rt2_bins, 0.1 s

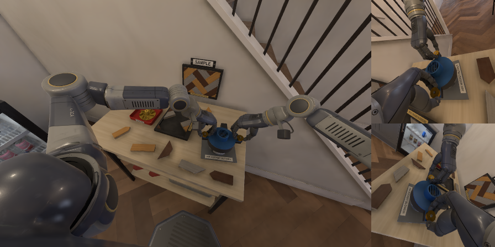R 502 -88 113, 0 0 -100, 16 99 0, 22, tips 15 27 124, 24 64 126, 6 64 125, -9 41 58, -21 40 52. L 467 64 113, -1 0 -100, -60 80 1, 22, tips 15 -28 124, 24 -64 125, 6 -65 125, -10 -41 58, -21 -40 52. Base. Head 20 47. Camera 108 27 557, 64 24 -73, 34 -94 0

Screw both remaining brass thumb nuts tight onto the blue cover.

0 128 128 128 128 128 101 238 128 128 128 128 128 128 128 128 128 128 128 128 128 129 127 128 128 128 128 128 102 236 128 128 128 128 128 128 128 128 128 128 128 128 128 127 127 128 128 128 128 128
